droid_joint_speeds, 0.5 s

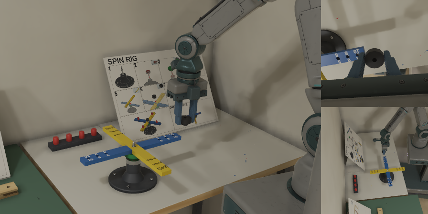R joints -13 16 21 119 -9 46 33, 415 213 150, 1 0 -100, 10 -99 0, 37. Torso joints 485. Camera -607 749 641, 85 -38 -37, -39 -92 5

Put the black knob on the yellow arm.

[-0.18, 0.16, 0.23, -0.22, -0.17, 0.13, -0.20, 0.76, -0.001]
